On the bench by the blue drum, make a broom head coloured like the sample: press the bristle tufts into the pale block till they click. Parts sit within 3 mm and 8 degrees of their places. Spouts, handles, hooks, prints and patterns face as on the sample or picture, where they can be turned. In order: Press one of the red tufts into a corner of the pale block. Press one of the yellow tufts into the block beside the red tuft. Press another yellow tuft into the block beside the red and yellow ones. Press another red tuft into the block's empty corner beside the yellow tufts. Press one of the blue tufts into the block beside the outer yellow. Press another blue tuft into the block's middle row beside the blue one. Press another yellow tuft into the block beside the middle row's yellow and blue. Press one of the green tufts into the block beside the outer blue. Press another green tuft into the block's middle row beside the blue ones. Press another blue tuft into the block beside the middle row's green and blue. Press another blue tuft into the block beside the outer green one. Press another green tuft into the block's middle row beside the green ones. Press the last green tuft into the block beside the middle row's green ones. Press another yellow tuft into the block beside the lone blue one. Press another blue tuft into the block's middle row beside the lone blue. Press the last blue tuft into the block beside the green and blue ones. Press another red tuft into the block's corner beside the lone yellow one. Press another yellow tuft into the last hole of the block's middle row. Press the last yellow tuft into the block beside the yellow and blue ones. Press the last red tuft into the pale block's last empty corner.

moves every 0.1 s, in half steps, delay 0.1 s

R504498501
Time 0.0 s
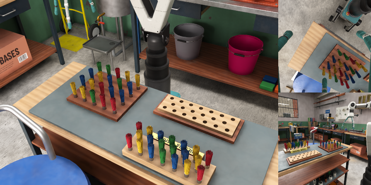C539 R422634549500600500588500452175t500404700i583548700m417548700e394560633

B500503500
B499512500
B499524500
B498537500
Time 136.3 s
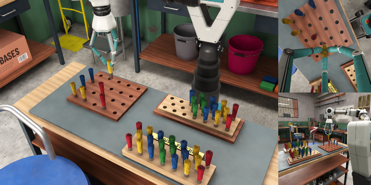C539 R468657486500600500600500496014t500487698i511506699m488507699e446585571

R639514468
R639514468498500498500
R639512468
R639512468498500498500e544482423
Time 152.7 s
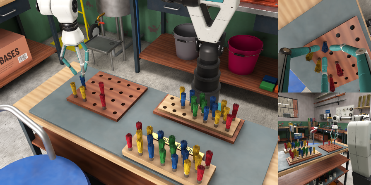C539 R429675500500600500600500496030t500479700i519511699m482510699e438601589

R504530503
R504532503t500503500i498499500m502499500
R504526501t500505500i496498500m504498500
R502520500t500505500
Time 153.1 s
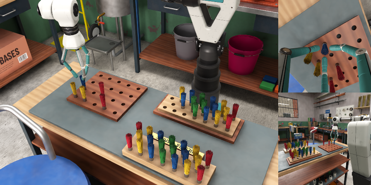C539 R430680501500600500600500496026t500481700i517510699m484510699e437603590

R502510500t500505500i496498500m504498500
Rt500505500i496498500m503498500
Ri496498500m503498500
R504492501t500507498i491495497m508495497
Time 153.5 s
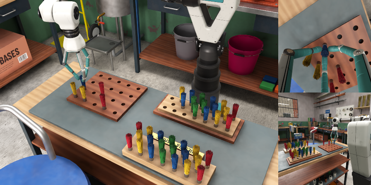C539 R430682500500600500600500496017t500486700i514508700m487508699e437604590

R504482501t500514494i481489492m519489492
R502466500t500519492i476486489m524486489
R502438500t500516493i478487490m522488490
R506414499t500517493i476485488m524486489
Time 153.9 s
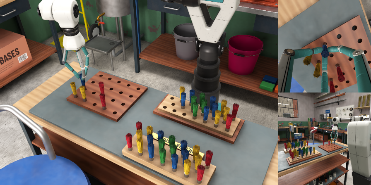C539 R429679500500600500600500496014t500488698i512508699m488507699e437603590

R517392495t500518493i475484488m526485488e510464492
R535384487e514454482
R567400472i475484488
R596430458
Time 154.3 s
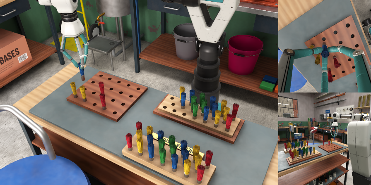C539 R433661499500600500600500496014t500488698i512508699m488507699e439596588

R619464446500500498500
R630488440
R634500439e517478432
R636506439e522474427
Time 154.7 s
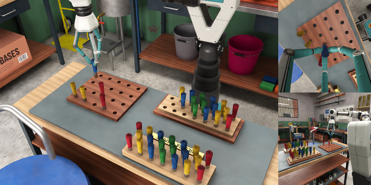C539 R449657491500600500600500496014t500488698i512508699m488507699e441593581

R636506441
R636508441
R636508441
R636510439
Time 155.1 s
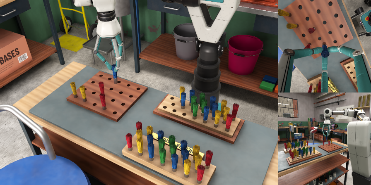C539 R470659481500600500600500496014t500488698i512508699m488507699e445588568

R636508439498500498500e542484412
R634508439e548484410
R634508439i475483487m527486487e552486410
R636508439e559490406
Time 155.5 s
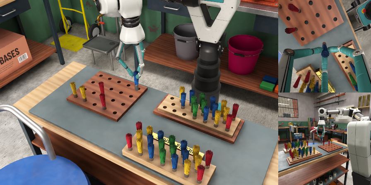C539 R491660471501600500600499496014t500488698i512508699m488507699e452585554

R636508439498500498500e562492410
R636508441
R634514441
R630524442500500498500
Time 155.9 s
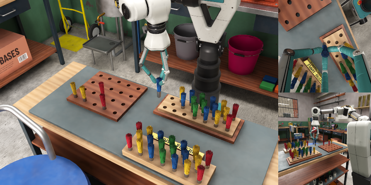C539 R514662460502600500600498496013t500488698i512507699m489507698e465582535

R614538451
R594550459
R562552473
R538544485
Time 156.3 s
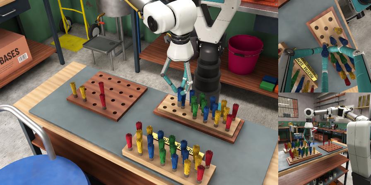C539 R529668453502600501600498496013t500488698i512507699m489507698e474584525

R520530494
Rt500517494i474484487m526485488
R506504501498500500500
R504500501
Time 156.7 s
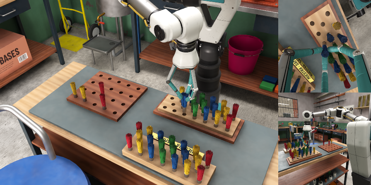C539 R532673452502600500600498496013t500488698i512507699m489507698e476587521

hold
hold
R502504500
R502508500
R502514500
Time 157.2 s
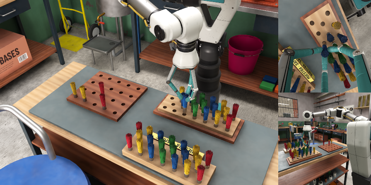C539 R532673452503600500600497496013t500488698i512507699m488507698e476587522

R504518501
R504524501
R504528501
R502528500
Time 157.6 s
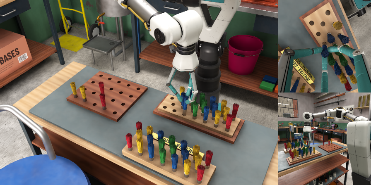C539 R532676451503600500600497496013t500488698i512507699m488507698e476589521

R502526500
R504524501
R504526503
hold
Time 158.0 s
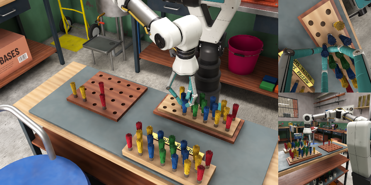C539 R532680451503600499600497496013t500488698i512507698m489507698e476590520

R502524500i474486488m526487488
Rt500520492i475486489m525486489
hold
hold
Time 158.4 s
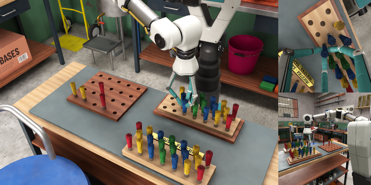C539 R532680451503600499600497495013t500488698i512507698m489506698e476591520

hold
R502512500t500515495i481489492m519489492
R502502500t500505499i493496498m506496498
R502500500t500499500i500500501m499500500
R502498502t500499500i501500500m499500500
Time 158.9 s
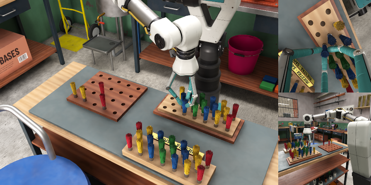C539 R532680451503600499600497496015t500487698i513507698m488507698e476591520

R504496503t500498500i501501500m499501500
R504490503t500498500i502501500m499501500
R504476503t500498500i502501500m498501500
R500462502e503482507
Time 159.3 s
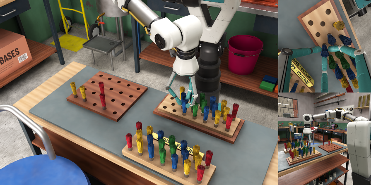C539 R532680451503600500600497496020t500484698i515508699m486508698e476590520

R489446504t500498500i502501500m498502500e497474516
R470436508502500502500t500497501i502502500m497502501
R434448516t500496501
R402466522t500497501i502501501m498501501
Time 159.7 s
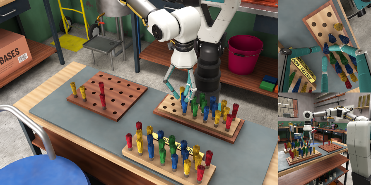C539 R529672452502600500600498496026t500481698i517510699m483510699e475586522

R377484527
R366492529
R362496530
R362498530500500502500
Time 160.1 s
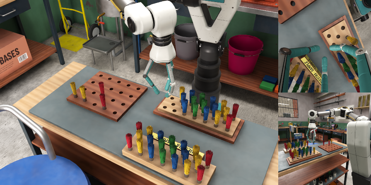C539 R511669456502600500600498496029t500479699i519510700m482510699e466586531

R362498530
R362500530e446518567
R362498530e453516564
R362498530
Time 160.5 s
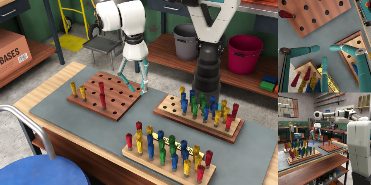C539 R485669461502600500600498496029t500479699i519510700m482510699e454589545

R362498530
R364500530
R378510529501500504500
R397520525
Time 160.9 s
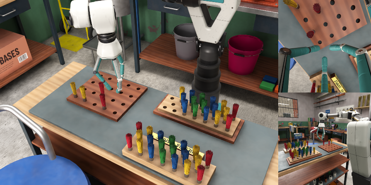C539 R464669466502600500600498496029t500479699i519510700m482510699e448592554

R432528515
R462532509
R485524503
hold
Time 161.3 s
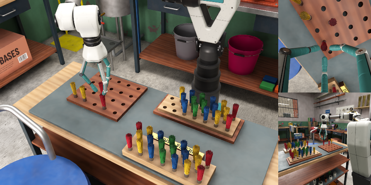C539 R455674468501600500600500496029t500479699i519510700m482510699e446595556

hold
hold
hold
R504510503
R504522503
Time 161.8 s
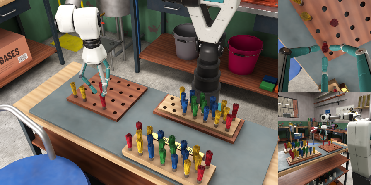C539 R454675468500600500600500496029t500479699i519510700m482510699e446596556

R504530503
R504532503t500502501i497499500m502499501
R504526501t500504501i495498500m504498501e498508498
R504518501t500504500i495498500m504498500
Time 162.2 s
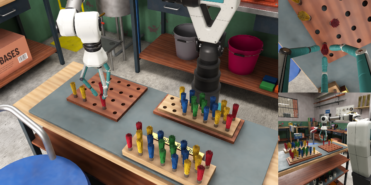C539 R454680468500600500600500496027t500480700i517510700m483510700e446598556

Rt500506500i495497500m505497500
Rt500502499i499499499m503498499
R502498500t500508497i491495496m510494496
R502494500t500515494i481489492m520489491
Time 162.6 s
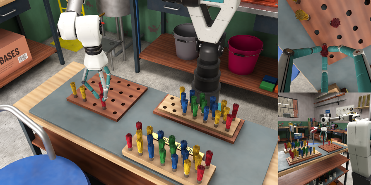C539 R454682468500600500600500496018t500485700i513508700m487508700e446598556

R502482500t500522492i473485488m527484487
R504464501
R508438502
R520418504t500519493
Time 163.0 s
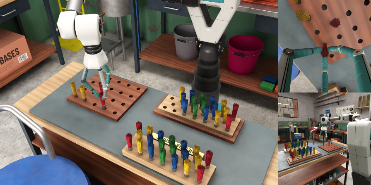C539 R454680468500600500600500496014t500487698i512507698m489507699e446597556

R556420507
R595434513
R627458517500500498500
R643476518e516472489
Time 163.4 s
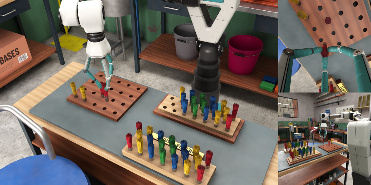C539 R463668469500600500600500496014t500487698i512507698m489507699e448591557

R649490519
R653494520500500498500
R655496520
R653498520501500496500
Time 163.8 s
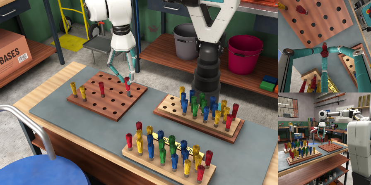C539 R486666471501600500600499495013t500487698i511508698m488506699e452586553

R653502520
R649506519e538480452
R635518518i476484489m527487488e538484452
R615528514
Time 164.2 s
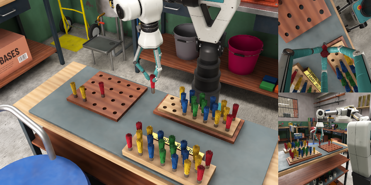C539 R507666474502600500600498495013t500487698i511508698m488506699e456584547

R581536512
R551536508
R526526505
hold
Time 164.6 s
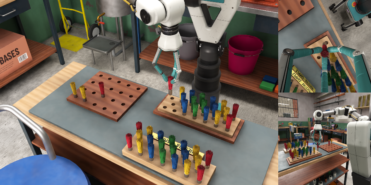C539 R522672475502600500600498495013t500487698i511507699m489507699e462583539

R506506501498498498500
hold
hold
R504498501500500500500
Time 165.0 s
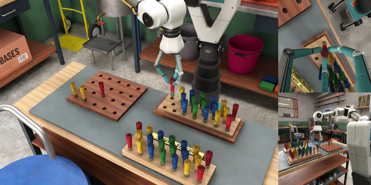C539 R523673476503600500600497496013t500487698i511507699m489507699e461584540

hold
R502502500
R502508500500500502500
R502514500
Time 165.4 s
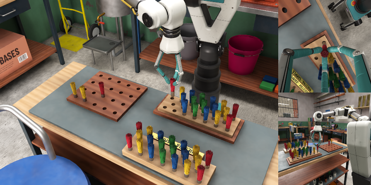C539 R523674476503600500600497496013t500487698i511507699m489507699e461584539

R502518502
R504522503
R504526503
R504528501
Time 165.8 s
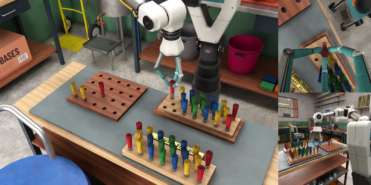C539 R523676476502600500600498496013t500487698i511507699m489507699e461585539

R504528501
R502526500
R502524500
R502522502
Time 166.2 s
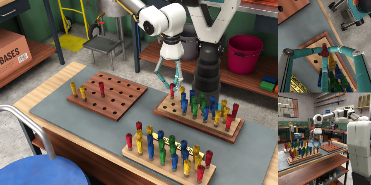C539 R523680475502600499600498496013t500487698i511507698m489507698e461586538

R502522500t500519493i475485488m526485488
hold
hold
R502510502t500510497i487492495m513492495
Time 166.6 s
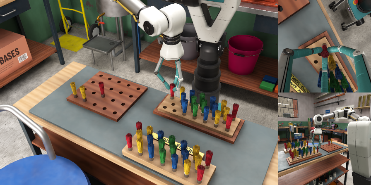C539 R523681475502600499600498496013t500487698i511507698m489506698e461587537

R502502502t500500501i500500501m500500501
R502498502t500499500m499501500
R502498502t500499500i501501500m499501500
R502492502t500498500i501501500m499501500
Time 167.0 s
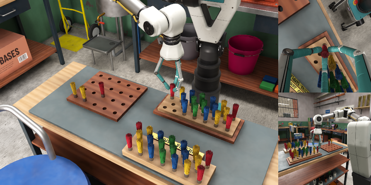C539 R523681475502600500600498496017t500486698i513508699m487508699e461587537

R502486502t500497500i502501500m498501500
R504474501t500497500i502501500m498501500
R502462502t500499500
R489446502t500499500i502501500m498501500
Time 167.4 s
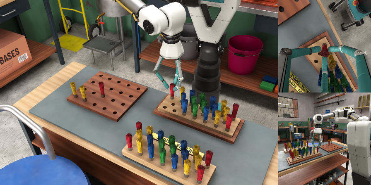C539 R523679476502600500600498496022t500483698i515509699m485509699e461586538

R471438502t500498501i502501501m497501501
R434446505500500502500t500497501i503501501e472490550
R401464507t500497501m498501501e459500563
R376482510m499501500
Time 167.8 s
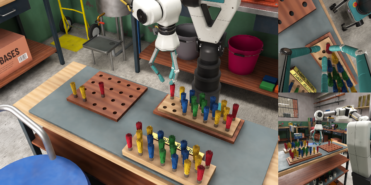C539 R514670476502600499600498496028t500480699i518511699m482510700e458583545

R364492510
R360496509
R360498509502500502500
R359500511
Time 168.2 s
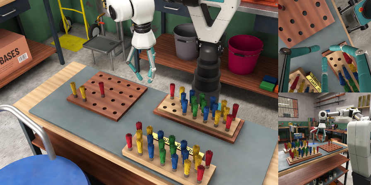C539 R495669477502600499600498496029t500479699i518511700m482511699e451586554

R361498512e468524557
R359498511
R360498509
R360498509
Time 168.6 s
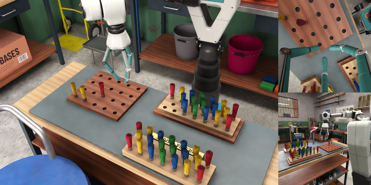C539 R470669479502600500600498496029t500479699i518511700m482511699e445591565

R360498509
R359498511
R361500512499500504500e488520522
R376508510e491516515
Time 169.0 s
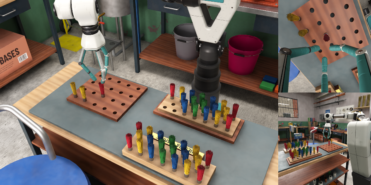C539 R447669480502600500600498496029t500479699i518511700m482511699e442595570

R396518508
R429528507
R461532503
R485524501
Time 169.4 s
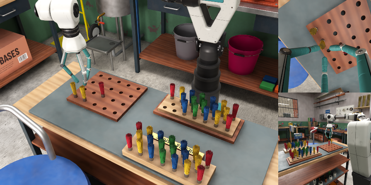C539 R433673481501600500600499496029t500479699i518511700m482511699e441597571

R498512502500502502500
hold
hold
hold
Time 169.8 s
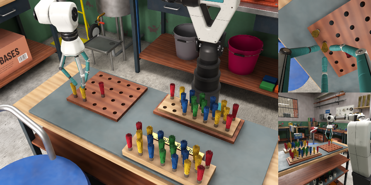C539 R433675482500600500600500495029t500479699i518511700m482511699e441598571

R502510500
R504522501
R504532503
R504532503t500502500i498498500m502499500
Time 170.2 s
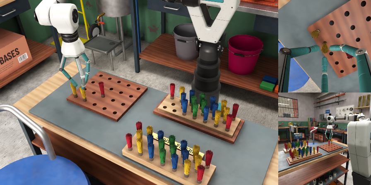C539 R433677482500600500600500495029t500479699i518511700m482511699e441599571

R502526502t500504500i496497500m504498500
R502518500t500504500
Rt500504500i495498500m504498500
Rt500504500i496498500m504497500
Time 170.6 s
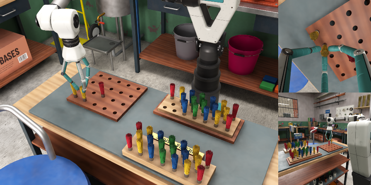C539 R433681482500600500600500495021t500483699i514508699m485509699e440601571

R504498501t500501500i498499500m501499500
R504494501t500508497i489494496m511494496
R504482501t500516494i479488491m521488491
R504466501t500521492i473485487m527485487
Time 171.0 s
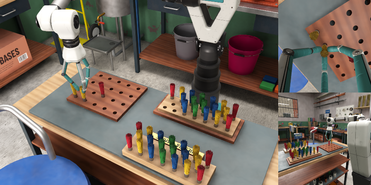C539 R433681482500600500600500495016t500486699i512507699m487507699e440601571

R508438500i474485487
R520418500t500519493
R554418492t500518493
R592432487e515464485
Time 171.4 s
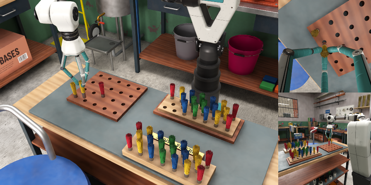C539 R435671481500600499600500495014t500487698i511507699m488507699e441597571

R624456480e517468477
R641476479e519472467
R649488478500500498500e520476461
R651496479
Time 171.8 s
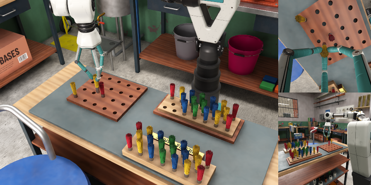C539 R452666478500600500600500495014t500487698i511507699m488507699e443593568

R651496477
R651498477
R651498477500500498500
R651498477
